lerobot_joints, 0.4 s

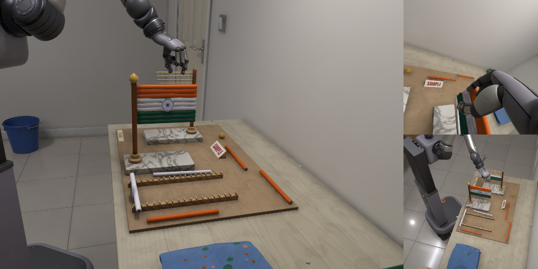R joints 147 -4 -72 137 -71 14 118, 216 -501 1084, 13 -7 -99, -12 -99 6, 16, tips 12 19 104, 12 60 105, 5 37 62, -9 34 55. Torso joints 837. Base. Camera -643 -846 1257, 89 26 -37, 31 -95 6
{"j1.pos": 146.6, "j2.pos": -3.9, "j3.pos": -71.7, "j4.pos": 136.8, "j5.pos": -71.0, "j6.pos": 14.0, "j7.pos": 117.9, "grip.pos": 20, "thumb_x.pos": 12.2, "thumb_y.pos": 19.3, "thumb_z.pos": 104.2, "index_x.pos": 12.5, "index_y.pos": 59.7, "index_z.pos": 105.4, "middle_x.pos": 5.5, "middle_y.pos": 37.0, "middle_z.pos": 62.0, "ring_x.pos": -8.5, "ring_y.pos": 33.7, "ring_z.pos": 55.4, "t1.pos": 837.0, "forward.pos": 0.0, "left.pos": 0.0, "turn_left.pos": 0.0}

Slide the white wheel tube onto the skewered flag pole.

{"j1.pos": 148.7, "j2.pos": 5.8, "j3.pos": -84.0, "j4.pos": 130.3, "j5.pos": -79.4, "j6.pos": 30.1, "j7.pos": 97.8, "grip.pos": 21, "thumb_x.pos": 12.3, "thumb_y.pos": 19.1, "thumb_z.pos": 104.2, "index_x.pos": 12.4, "index_y.pos": 59.9, "index_z.pos": 104.7, "middle_x.pos": 5.3, "middle_y.pos": 36.5, "middle_z.pos": 61.3, "ring_x.pos": -8.5, "ring_y.pos": 33.8, "ring_z.pos": 54.9, "t1.pos": 837.2, "forward.pos": 0.0, "left.pos": 0.0, "turn_left.pos": 0.0}
